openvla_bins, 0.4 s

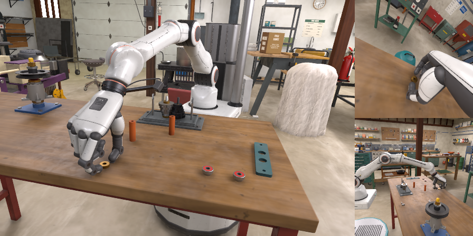R -187 127 594, -5 94 35, -38 31 -87, 17, tips 24 39 155, 24 94 156, 9 61 105, -14 57 94, -31 56 84. Base. Camera 334, 5 -94 -35

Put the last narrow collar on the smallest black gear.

128 128 128 128 128 128 17 128 132 128 129 123 128 128 128 128 128 128 128 128 128 128 128 128 128
